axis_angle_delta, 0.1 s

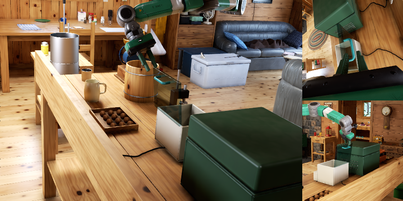R -48 -629 370, 63 -3 -77, -48 -80 -36, 23. Base. Camera 709 -1831 751, -49 80 -34, 83 55 8

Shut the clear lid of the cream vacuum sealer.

position: 0.8 0.0 -0.8; rotation: -0.86 -0.07 -0.50 0.1
base: 0.0 0.0 0.0
